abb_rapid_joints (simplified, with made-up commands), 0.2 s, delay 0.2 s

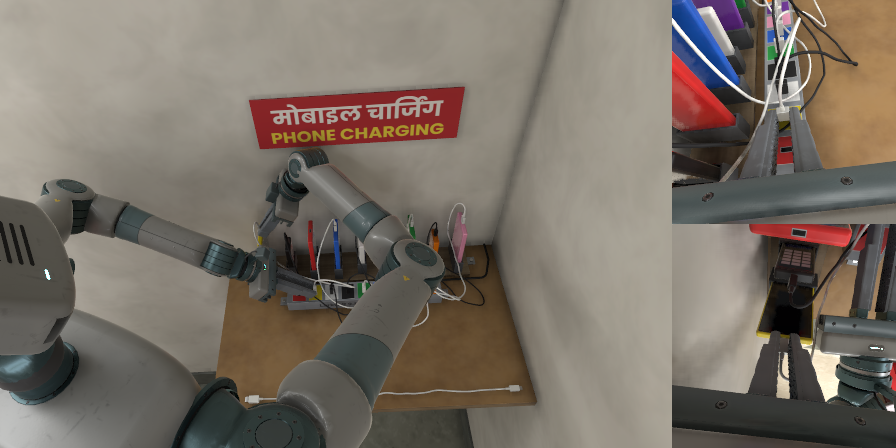R joints 68 10 -75 75 89 -72 -54, 625 131 1036, -15 50 -85, -93 -37 -6, 11. L joints 64 35 -107 105 23 -24 43, 576 -4 906, 36 -65 -67, -89 -45 -4, 15. Torso joints 887. Base. Camera -13 -384 1962, 59 29 -76, 38 -92 -6
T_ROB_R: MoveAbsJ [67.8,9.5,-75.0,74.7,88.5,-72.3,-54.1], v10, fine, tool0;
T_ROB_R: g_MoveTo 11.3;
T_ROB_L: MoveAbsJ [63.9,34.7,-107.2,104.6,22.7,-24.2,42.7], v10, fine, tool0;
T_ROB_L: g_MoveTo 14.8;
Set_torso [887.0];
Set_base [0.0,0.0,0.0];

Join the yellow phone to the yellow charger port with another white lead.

T_ROB_R: MoveAbsJ [67.9,9.6,-75.0,75.3,88.3,-72.2,-53.6], v20, fine, tool0;
T_ROB_R: g_MoveTo 0.0;
T_ROB_L: MoveAbsJ [63.9,34.9,-107.1,105.0,22.5,-24.4,42.8], v10, fine, tool0;
T_ROB_L: g_MoveTo 0.0;
Set_torso [887.8];
Set_base [0.0,0.1,0.0];
